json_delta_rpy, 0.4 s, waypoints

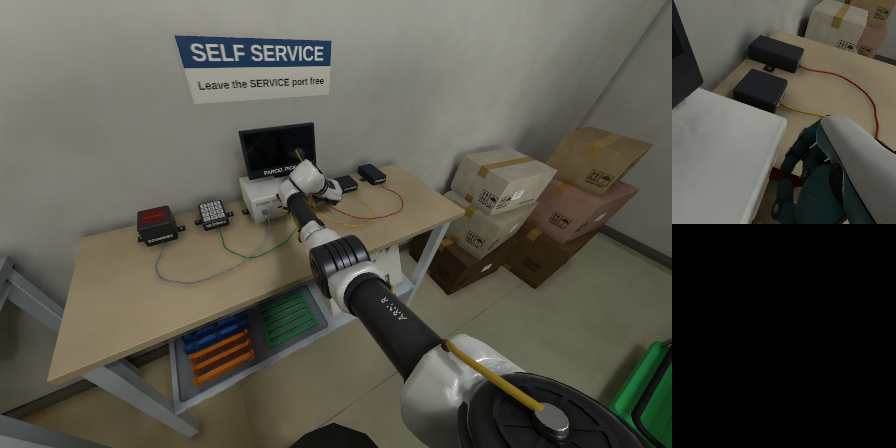R 717 -461 36, 42 -4 -91, -10 -100 0, 0, tips 15 36 106, 18 56 108, 7 45 63, -10 43 56, -22 42 51. Base. Head -35 35. Camera 123 -54 548, 59 -47 -65, -57 -82 7

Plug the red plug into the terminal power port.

{"arm": {"position": {"x": 3.3, "y": 2.0, "z": 0.4}, "rotation": {"roll": 4.0, "pitch": -0.4, "yaw": 0.4}, "thumb": {"thumb_x": 2.6, "thumb_y": 10.1, "thumb_z": -5.1}, "index": {"index_x": 2.0, "index_y": -10.9, "index_z": -5.9}, "middle": {"middle_x": 0.0, "middle_y": 0.0, "middle_z": -0.1}, "ring": {"ring_x": -0.1, "ring_y": 0.2, "ring_z": -0.4}, "little": {"little_x": 0.5, "little_y": -0.5, "little_z": 0.8}}, "base": {"forward": 0.3, "left": -0.1, "turn_left": 0.0}}
